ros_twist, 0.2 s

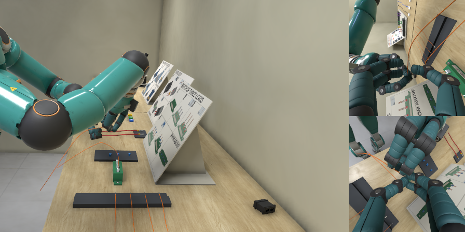R 448 -36 168, -20 52 -83, 52 77 37, 0, tips 0 -5 144, 12 6 146, -12 4 145. L 418 -41 165, 39 -89 -24, -1 26 -97, 14, tips 0 16 129, 12 -14 130, -12 -15 130. Base. Camera 421 -1020 435, 21 95 -22, 98 -19 9

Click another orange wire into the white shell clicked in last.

right_twist: {linear: {x: 0.000, y: 0.000, z: 0.000}, angular: {x: 0.00, y: 0.00, z: 0.00}}
right_gripper: {position: 0.000}
right_thumb: {thumb_x: 0.000, thumb_y: 0.000, thumb_z: 0.000}
right_index: {index_x: 0.000, index_y: 0.000, index_z: 0.000}
right_middle: {middle_x: 0.000, middle_y: 0.000, middle_z: 0.000}
left_twist: {linear: {x: -0.001, y: -0.007, z: 0.000}, angular: {x: 0.00, y: 0.00, z: 0.00}}
left_gripper: {position: 0.011}
left_thumb: {thumb_x: 0.000, thumb_y: -0.001, thumb_z: 0.003}
left_index: {index_x: 0.000, index_y: 0.000, index_z: 0.003}
left_middle: {middle_x: 0.000, middle_y: 0.000, middle_z: 0.003}
cmd_vel: {linear: {x: 0.000, y: 0.000}, angular: {z: 0.00}}
